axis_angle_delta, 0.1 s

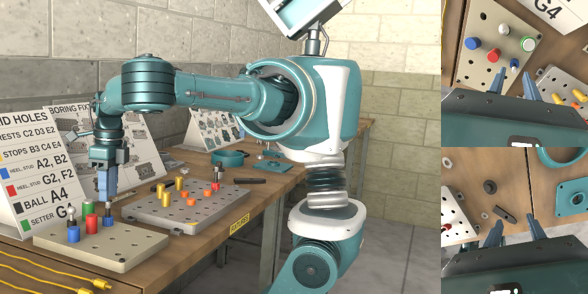R 331 -340 166, 0 0 -100, 0 -100 0, 50. L 393 336 101, 0 1 -100, 26 -97 -1, 36. Base. Camera -266 1133 431, 42 -89 -20, -90 -44 6

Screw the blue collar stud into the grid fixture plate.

right position: -0.1 0.3 0.5; rotation: 0.00 0.00 1.00 1.5
left position: 0.0 0.0 -0.5; rotation: 0.25 -0.11 -0.96 0.1
